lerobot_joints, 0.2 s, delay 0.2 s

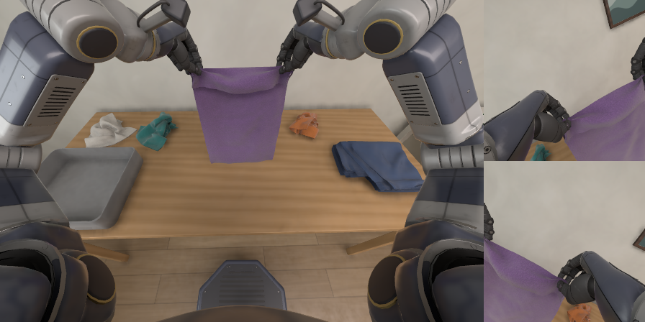R joints 40 93 -47 104 61 -84 53, 540 -102 1252, 37 30 -88, 91 7 41, 0, tips 19 45 122, 23 61 125, 4 60 125, -12 55 122, -28 57 109. L joints 43 97 -50 106 63 -82 58, 532 112 1252, 39 -29 -88, -91 3 -41, 0, tips 17 -45 122, 18 -61 126, 3 -56 125, -12 -51 122, -27 -53 109. Torso joints 572. Base. Head 0 52. Camera 111 3 1426, 62 0 -79, 0 -100 0
{"right_j1.pos": 39.8, "right_j2.pos": 92.6, "right_j3.pos": -46.5, "right_j4.pos": 103.9, "right_j5.pos": 60.6, "right_j6.pos": -83.6, "right_j7.pos": 53.0, "right_grip.pos": 1, "right_thumb_x.pos": 18.6, "right_thumb_y.pos": 44.8, "right_thumb_z.pos": 121.6, "right_index_x.pos": 23.2, "right_index_y.pos": 60.5, "right_index_z.pos": 125.5, "right_middle_x.pos": 3.8, "right_middle_y.pos": 60.1, "right_middle_z.pos": 124.9, "right_ring_x.pos": -12.5, "right_ring_y.pos": 54.7, "right_ring_z.pos": 121.8, "right_little_x.pos": -28.0, "right_little_y.pos": 56.6, "right_little_z.pos": 109.1, "left_j1.pos": 43.5, "left_j2.pos": 96.7, "left_j3.pos": -49.5, "left_j4.pos": 106.0, "left_j5.pos": 62.7, "left_j6.pos": -81.9, "left_j7.pos": 58.5, "left_grip.pos": 0, "left_thumb_x.pos": 17.0, "left_thumb_y.pos": -45.1, "left_thumb_z.pos": 122.1, "left_index_x.pos": 18.1, "left_index_y.pos": -61.5, "left_index_z.pos": 126.4, "left_middle_x.pos": 3.4, "left_middle_y.pos": -55.7, "left_middle_z.pos": 124.6, "left_ring_x.pos": -12.4, "left_ring_y.pos": -50.8, "left_ring_z.pos": 121.7, "left_little_x.pos": -27.4, "left_little_y.pos": -52.8, "left_little_z.pos": 109.3, "t1.pos": 571.9, "forward.pos": 0.0, "left.pos": 0.0, "turn_left.pos": 0.0, "pan.pos": -0.1, "tilt.pos": 51.7}

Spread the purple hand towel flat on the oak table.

{"right_j1.pos": 39.9, "right_j2.pos": 92.6, "right_j3.pos": -46.5, "right_j4.pos": 103.9, "right_j5.pos": 60.6, "right_j6.pos": -83.6, "right_j7.pos": 53.0, "right_grip.pos": 0, "right_thumb_x.pos": 19.6, "right_thumb_y.pos": 71.2, "right_thumb_z.pos": 106.4, "right_index_x.pos": 20.2, "right_index_y.pos": 39.9, "right_index_z.pos": 116.8, "right_middle_x.pos": 4.7, "right_middle_y.pos": 50.1, "right_middle_z.pos": 120.8, "right_ring_x.pos": -12.5, "right_ring_y.pos": 54.6, "right_ring_z.pos": 121.8, "right_little_x.pos": -28.0, "right_little_y.pos": 56.6, "right_little_z.pos": 109.2, "left_j1.pos": 43.5, "left_j2.pos": 96.7, "left_j3.pos": -49.5, "left_j4.pos": 106.1, "left_j5.pos": 62.7, "left_j6.pos": -81.9, "left_j7.pos": 58.5, "left_grip.pos": 0, "left_thumb_x.pos": 20.1, "left_thumb_y.pos": -73.8, "left_thumb_z.pos": 105.7, "left_index_x.pos": 19.9, "left_index_y.pos": -37.2, "left_index_z.pos": 116.6, "left_middle_x.pos": 4.6, "left_middle_y.pos": -46.9, "left_middle_z.pos": 120.0, "left_ring_x.pos": -12.4, "left_ring_y.pos": -50.8, "left_ring_z.pos": 121.7, "left_little_x.pos": -27.0, "left_little_y.pos": -53.4, "left_little_z.pos": 109.3, "t1.pos": 571.9, "forward.pos": -0.3, "left.pos": -0.3, "turn_left.pos": 0.0, "pan.pos": 0.0, "tilt.pos": 51.7}
